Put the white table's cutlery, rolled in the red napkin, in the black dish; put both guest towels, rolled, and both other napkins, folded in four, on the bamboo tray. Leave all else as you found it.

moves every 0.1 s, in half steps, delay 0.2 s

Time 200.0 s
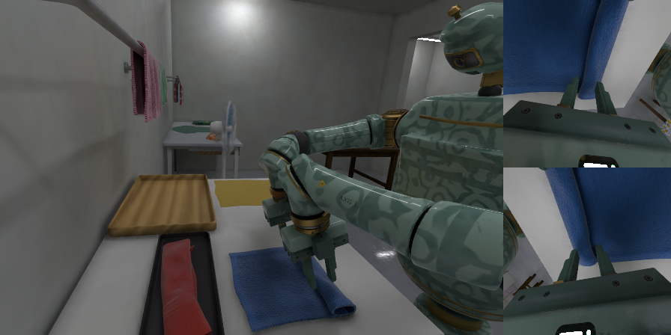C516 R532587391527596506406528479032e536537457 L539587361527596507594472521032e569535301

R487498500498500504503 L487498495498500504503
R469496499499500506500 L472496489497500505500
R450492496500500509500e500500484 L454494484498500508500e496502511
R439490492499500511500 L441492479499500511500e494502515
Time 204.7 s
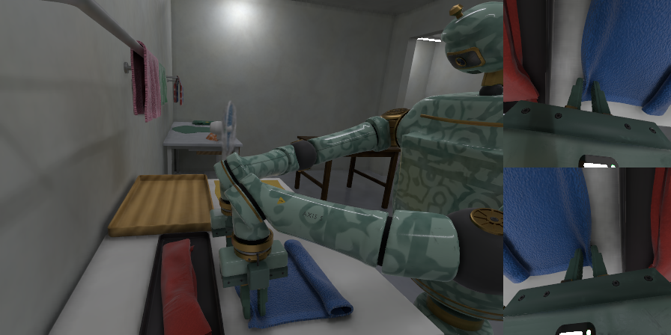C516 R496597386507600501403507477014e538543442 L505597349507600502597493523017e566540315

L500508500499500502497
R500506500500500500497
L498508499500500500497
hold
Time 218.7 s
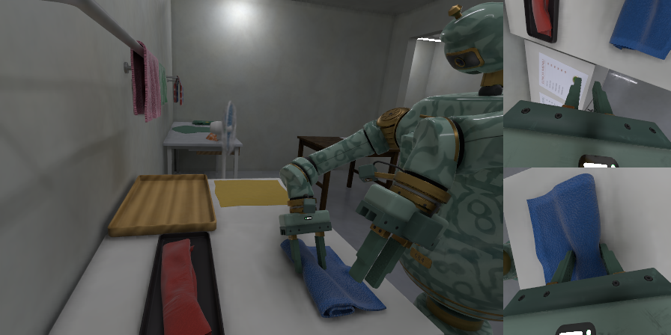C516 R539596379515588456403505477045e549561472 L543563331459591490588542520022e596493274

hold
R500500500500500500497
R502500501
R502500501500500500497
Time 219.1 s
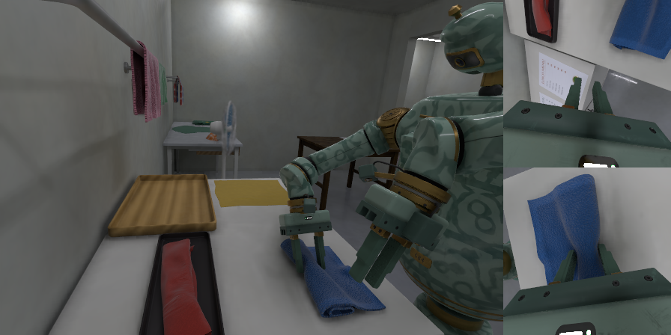C516 R539595379515588456403505477039e549561472 L543563331459591490588542520022e595493274

hold
R500500500500500500497
hold
R500498500500500500497
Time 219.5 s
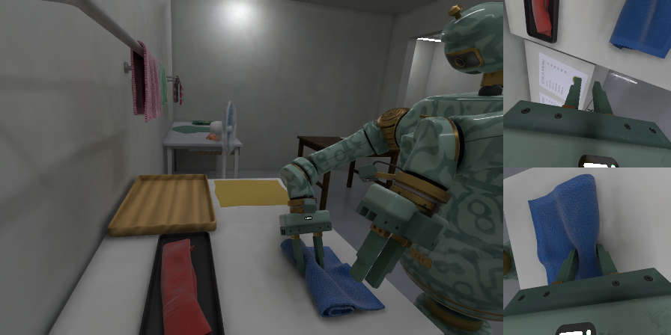C516 R539595379515588456403506477034e549561472 L543563331459591490588542520022e596493274

hold
R502500501499502502497
hold
R502500501500500500497
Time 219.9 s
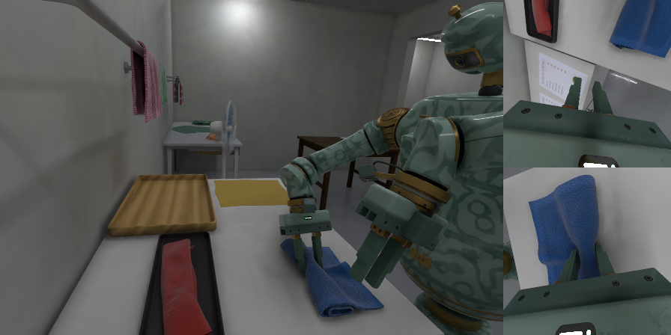C516 R539595379515588456403505478028e549561472 L543563331459591490588542520022e595493274

hold
R501498498500500500497
hold
R500500500500500500497
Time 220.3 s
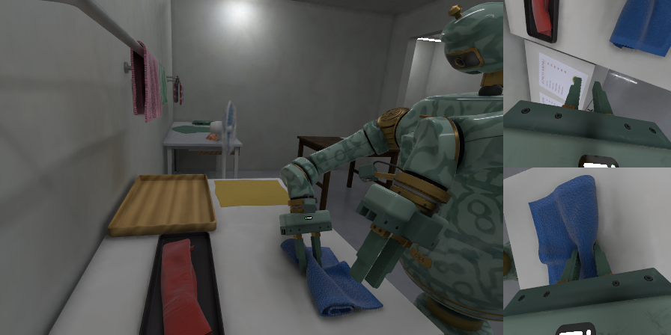C516 R539595379515588455403505478023e549561472 L543563331459591490588542520022e595493274

hold
R502500501500500500497
hold
hold
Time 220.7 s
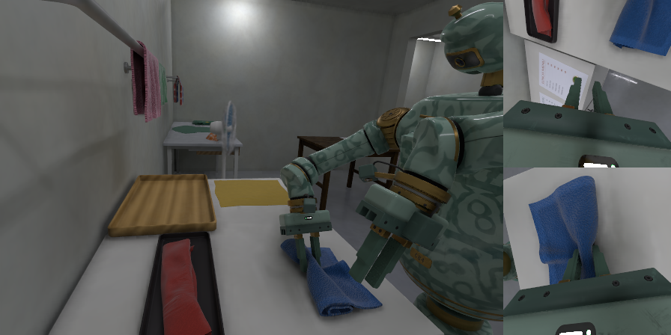C516 R539595379515588455403505478020e549561472 L543563331459591490588542520022e596493274

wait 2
R500492500
R500484500
R499476502500500500497
R497468501
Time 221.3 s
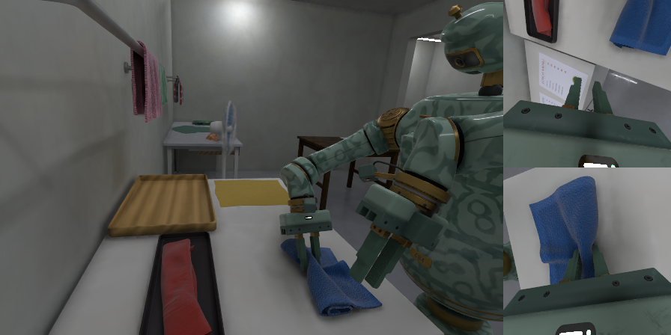C516 R539594379515588455403505478020e549561472 L543563331459591490588542520022e595493274

R495464504499502502500
R493462508500504504500
R489456512500508504500
R483452518499510506500
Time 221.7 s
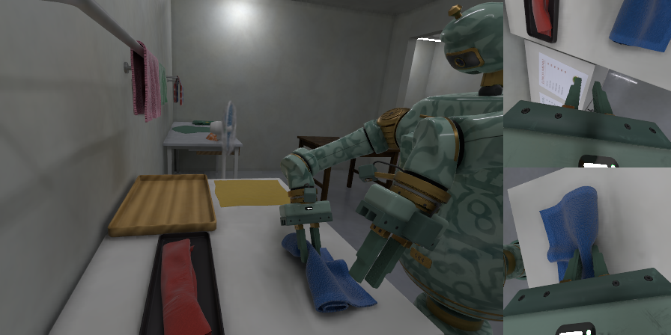C516 R538588379513588455402504479019e546556473 L543563331459591490588542520022e595493274

R481452522497512510500e497478521
R479454525499514511500e499480522
R477462530500518509500
R472470535500520509500
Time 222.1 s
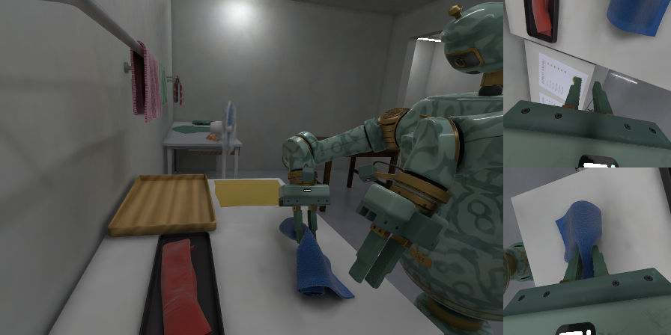C516 R535578383504588453401498487019e545551478 L543563331459591490588542520022e596493274

R469478540500522509500
R467484544500522509500
R463488546500524509500
R463488546502524508500
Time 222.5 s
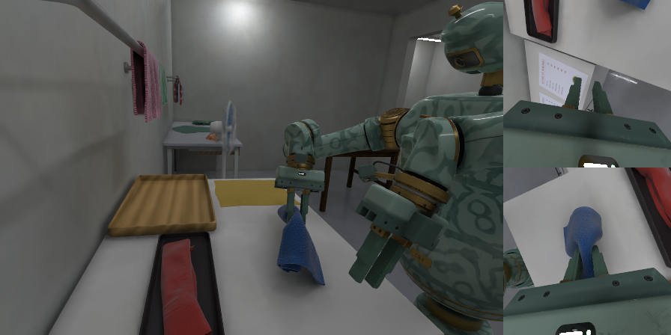C516 R528572391491588453400491503019e547547485 L543563331459591490588542520022e596493274

R463488546502524508497
R463488546500524509500
R463488546500524509500
R465488547501524507500
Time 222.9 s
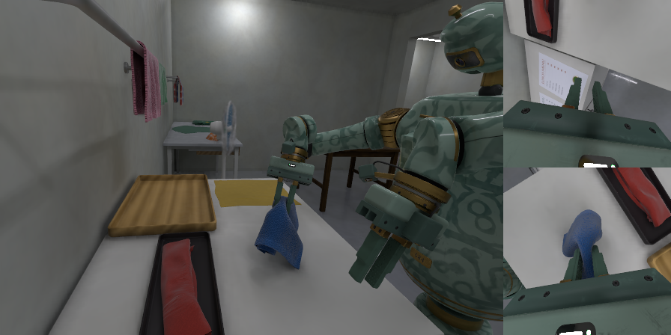C516 R520570401477587457403485520017e550544493 L543563331459591490588542520022e596493274

R472490539501520507500
R480492528502514505500
R491496513
hold
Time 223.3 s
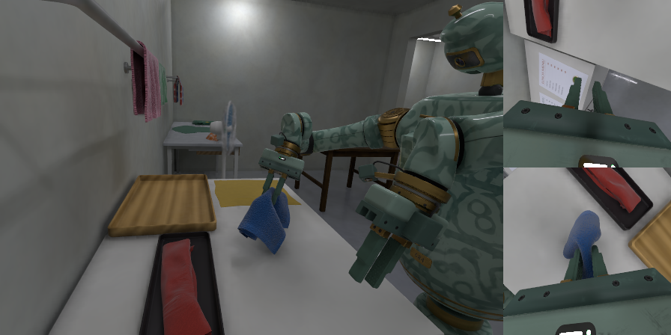C516 R512567410466586461409480535017e553542498 L543563331459591490588542520022e596493274

hold
hold
hold
hold
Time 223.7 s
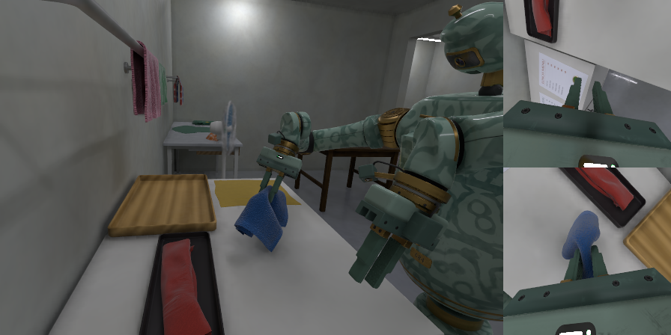C516 R512567411465586462409480537017e553542498 L543563331459591490588542520022e595493274

hold
R500498500499502502500
hold
R502498501500500500500
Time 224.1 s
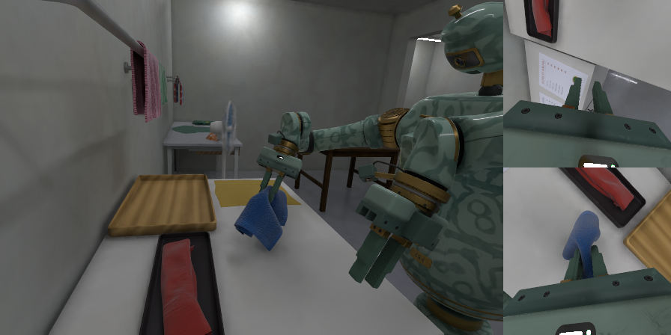C516 R512567411465586462409479537017e553542498 L543563331459591490588542520022e595493274

hold
hold
hold
hold
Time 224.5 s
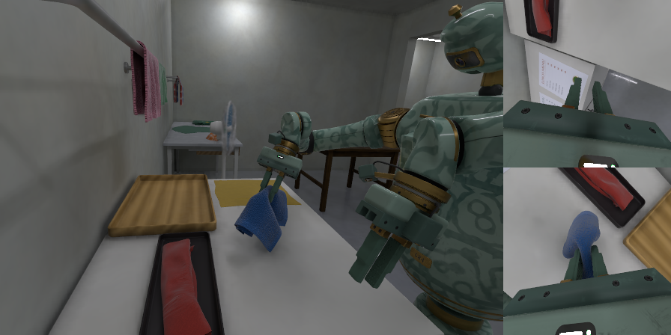C516 R512567411465586462409479537017e553542498 L543563331459591490588542520022e595493274

hold
hold
hold
hold
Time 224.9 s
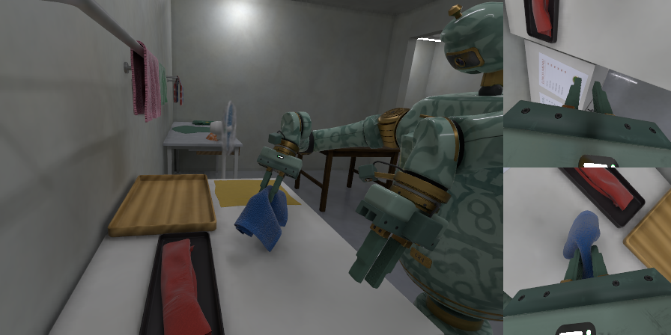C516 R512567411465586462409479537017e553542498 L543563331459591490588542520022e595493274

hold
hold
hold
hold
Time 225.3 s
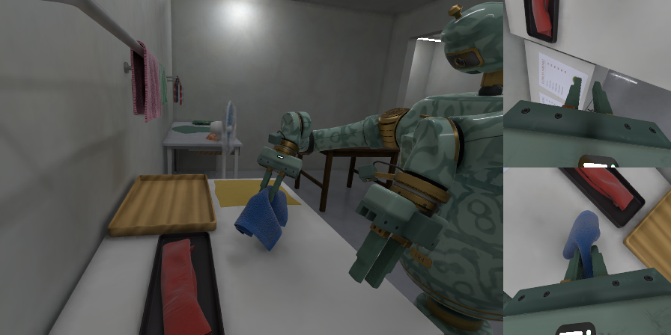C516 R512567411465586462409479537017e553542498 L543563331459591490588542520022e595493274

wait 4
R490498510500506500500
R477496522499510502500
R465494535501516503500
R455492544501522503500
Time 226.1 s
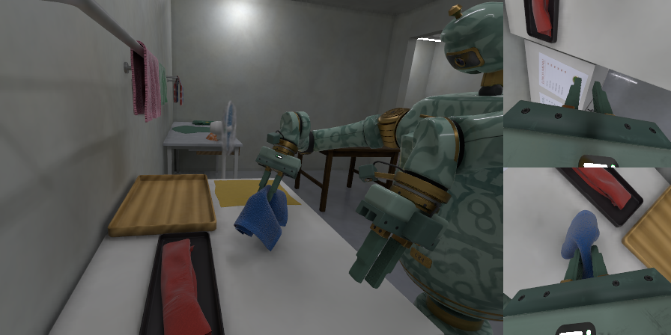C516 R509567413463585463411479540017e553541499 L543563331459591490588542520022e595493274

R451490548499524502500
R450490550499524502500
R450490550501524503500
R451490548501524503500
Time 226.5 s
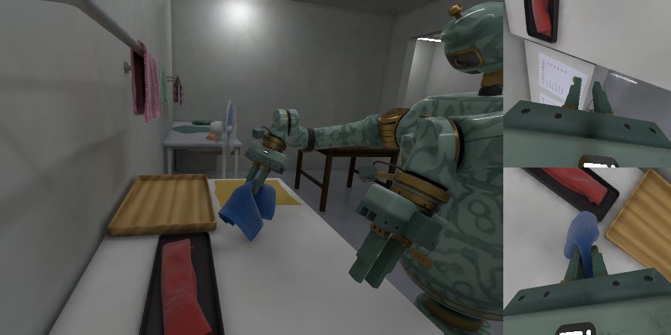C516 R498565423457585470419478555017e555539502 L543563331459591490588542520022e596493274

R453492549501524503500
R453492549501524503500
R451492548501524503497
R450492546501522503500
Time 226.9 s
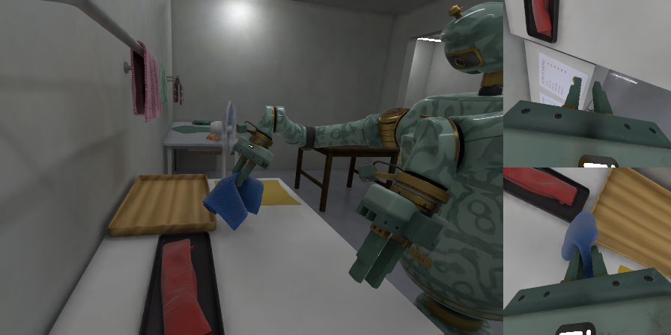C516 R487564434451585479430477568017e555538502 L543563331459591490588542520022e596493274

R448492540501522503500
R445496534502522501500
R442500527502522501500
R438502521503520504500
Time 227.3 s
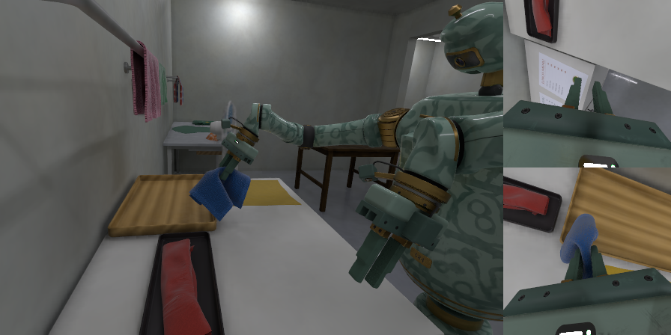C516 R475563443448584487443476578016e553537500 L543563331459591490588542520022e595493274

R435502519503520504500
R435502519501520503500
R438502518501520503500
R438502518503520504500
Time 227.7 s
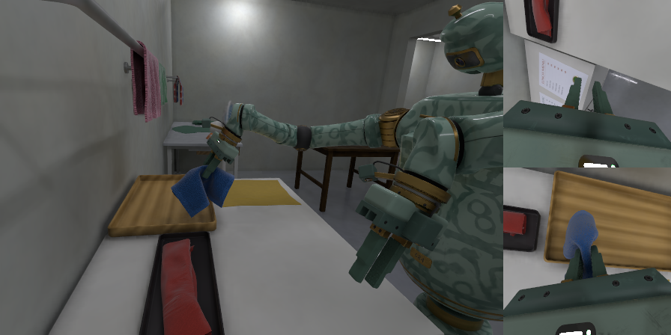C516 R461563447446584496455475586016e547537492 L543563331459591490588542520022e595493274

R436502517503520504500
R437502516503520504500
R442504514503520504500
R449504511503518504500
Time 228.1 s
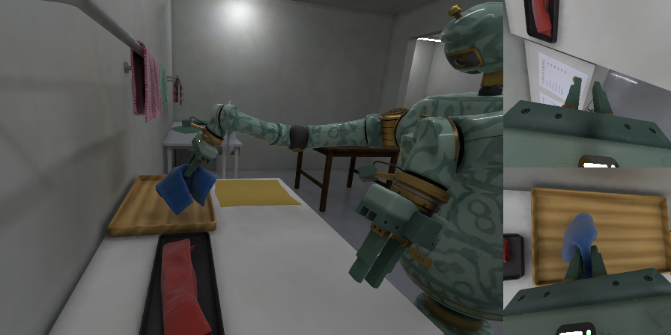C516 R447564451445583505469473591016e541535480 L543563331459591490588542520022e595493274

R465508501505512503500
R480512491507508504500
R492516485509504505500
R500520479511502504500
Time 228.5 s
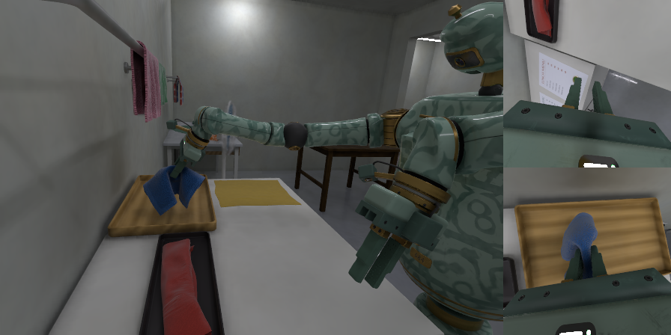C516 R439567451445582514478470593016e537532469 L543563331459591490588542520022e595493274

R504522477511500504500
R505520478511500504500
R505518478511500501500
R505518478511500501500
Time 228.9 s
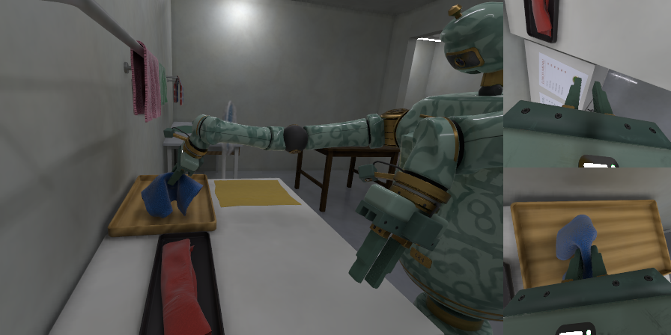C516 R439571447442579521480462590016e537535466 L543563331459591490588542520022e595493274

R505520478510500503500
R506520476510500503500
R506518476510500503500
R505518478508500502500
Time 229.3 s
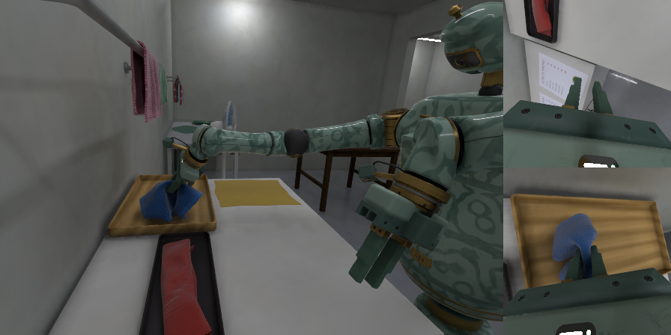C516 R440576442441577526480455587016e536537461 L543563331459591490588542520022e595493274

R506520476508500502500
R505520478509500500500
R505514482508500502500
R504508489505500503500
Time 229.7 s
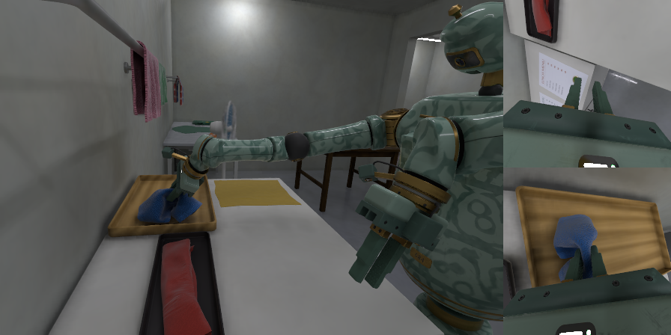C516 R441581437441574531481449584016e537539456 L543563331459591490588542520022e595493274

R504504493
hold
hold
hold
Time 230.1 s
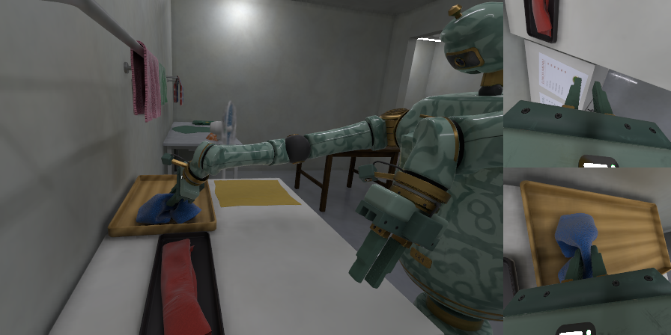C516 R442582435440573533482447583016e537540455 L543563331459591490588542520022e595493274

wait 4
R501500498503498499500
R501504494504496500500
R503508490504494502500
R505512487505494503500
R503514486506492501500
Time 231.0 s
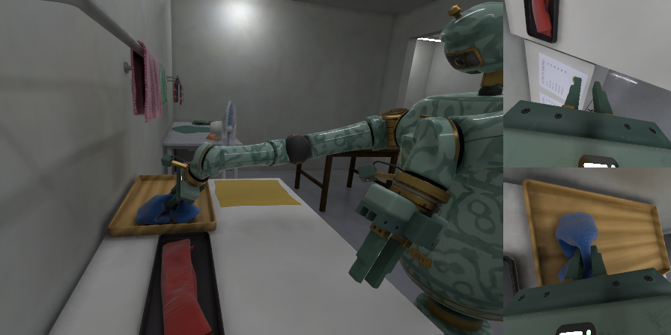C516 R442583434438572533479445581016e537541455 L543563331459591490588542520022e595493274

R503514486506492501500
R504514489506494501500
R504514489506494501500
R503512490504494502500
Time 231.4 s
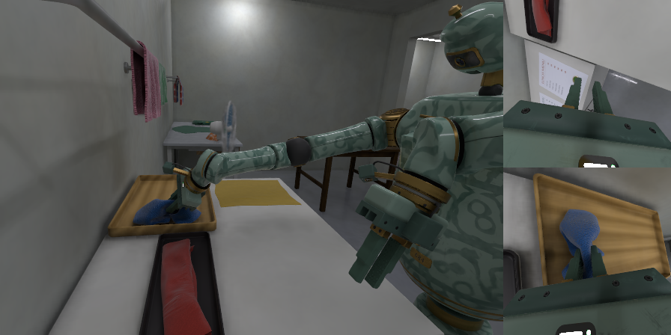C516 R442586431436570533476442578016e538543454 L543563331459591490588542520022e595493274

R502512492504494502500
R501510494504496500500
R502508496504496500500
R501504498502498501500
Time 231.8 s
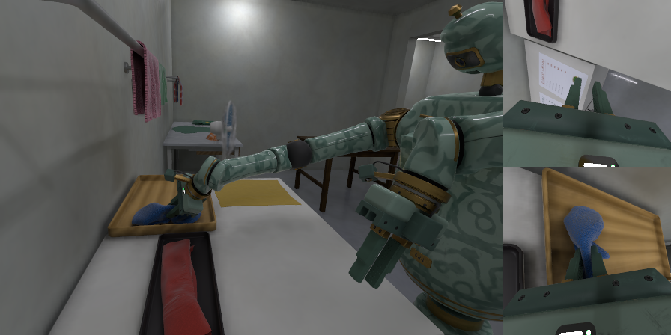C516 R443589429434568532474439575016e538544453 L543563331459591490588542520022e595493274

hold
hold
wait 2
R503490504496502498500
R501480507492502498500
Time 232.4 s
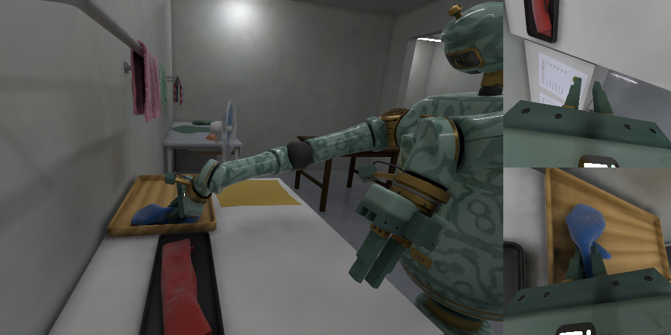C516 R443590429434568532473438574016e538545453 L543563331459591490588542520022e595493274

R500472513490502497500
R500466516487504495500
R502460517484506496500
R502456517482506495500
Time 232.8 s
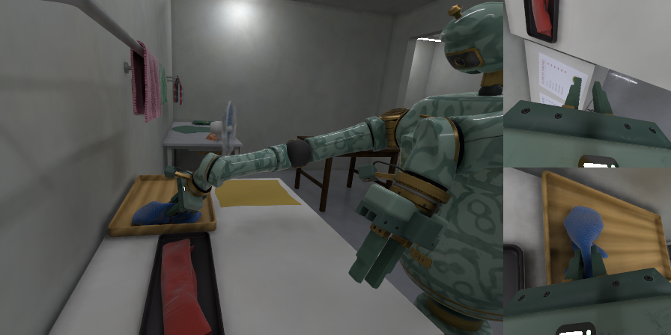C516 R442585431436571529473443578016e538543457 L543563331459591490588542520022e595493274

R507454520481504494500
R512452520477502492500e499478543
R517446523475502491500
R522442523474500490500
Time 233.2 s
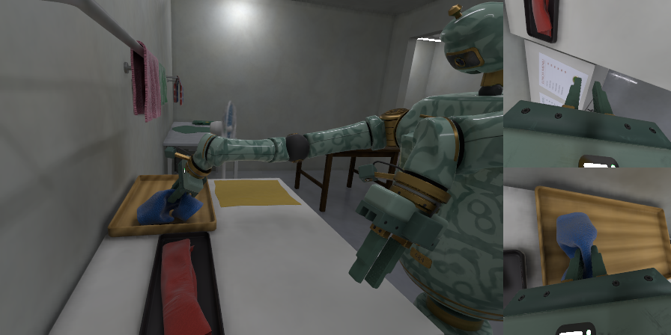C516 R444576435440577521474456586016e537539464 L543563331459591490588542520022e595493274

R530450521476496489500
R539458517479492489500
R549472511483486489500
R557484508490480490500
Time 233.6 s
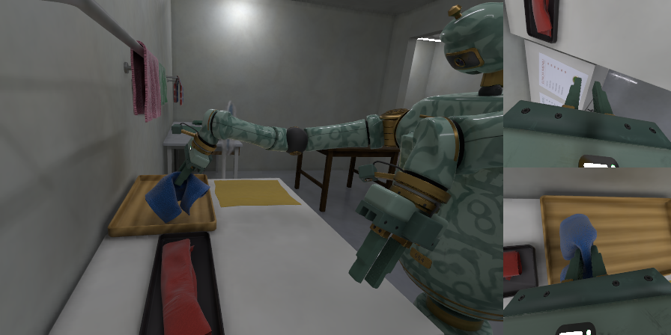C516 R449565439446584505470475592016e539536475 L543563331459591490588542520022e596493274

R563492505492474489500
R570498502493472487500
R572500501495470488500
R572500503494470490500
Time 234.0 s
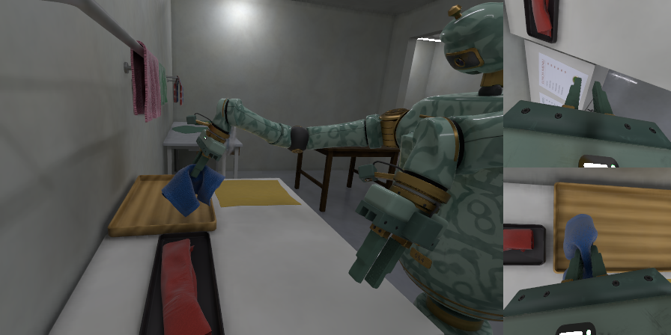C516 R461561441453588491454484587016e544537487 L543563331459591490588542520022e596493274

R572498503492470489500
R574500502493470487500
R574500502495470488500
R572498503495470488500
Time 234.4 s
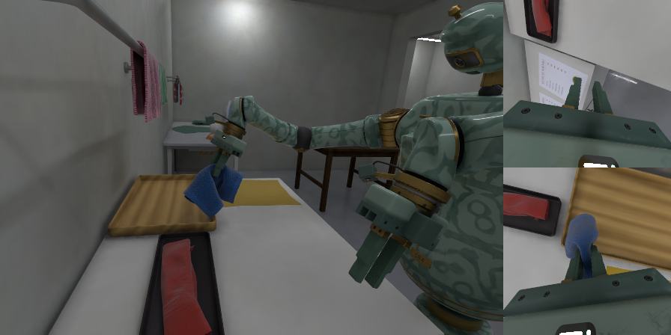C516 R477561442462590477435492575016e551538498 L543563331459591490588542520022e596493274

R567500502497470489500
R565502501500470488500
R561504497503470490500
R557504497505470491500
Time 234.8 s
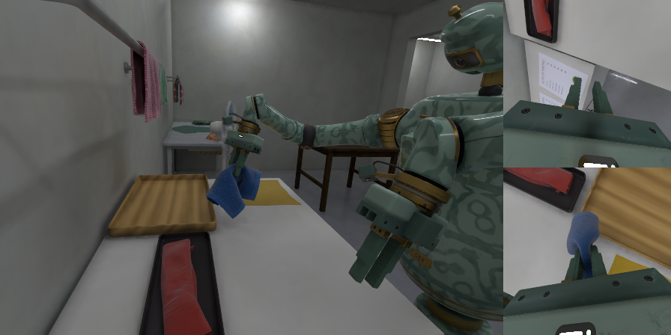C516 R492561443475592468420498560016e557536505 L543563331459591490588542520022e596493274

R557504497505470491500
R556504498505468491500
R554504497505468491500
R554504497505470491500
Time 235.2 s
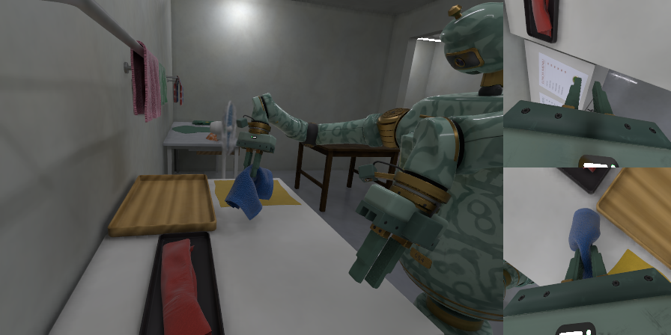C516 R504561442487594467409502540016e560535508 L543563331459591490588542520022e596493274

R554502497505470491497
R554502497505470491500
R556502498505470491500
R555502500507470492500
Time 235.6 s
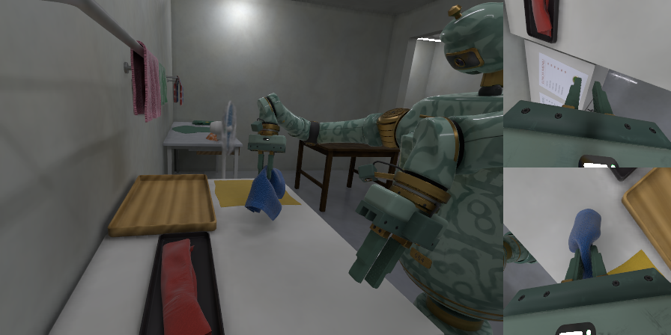C516 R516562442500595470402506518015e561533510 L543563331459591490588542520022e596493274

R555502500507470492500
R551502498504472493500
R542500498504476493500
R531500501503482495500
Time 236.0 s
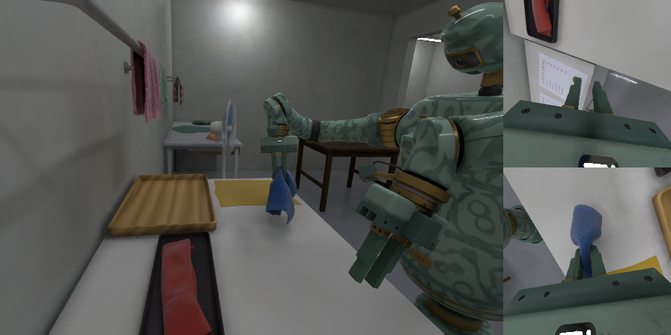C516 R527563442511596475401511497015e563532511 L543563331459591490588542520022e595493274

R516500500
hold
hold
hold
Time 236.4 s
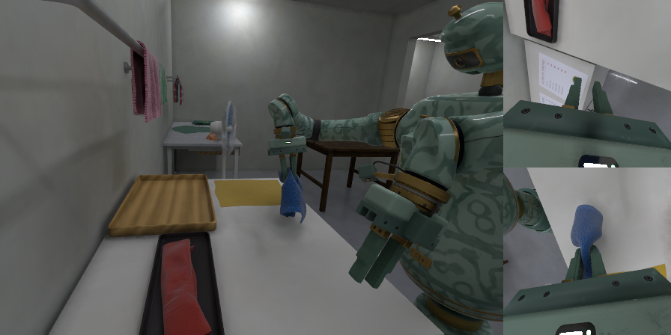C516 R533563442516596478402513487015e563532512 L543563331459591490588542520022e595493274

R502500501
hold
hold
hold
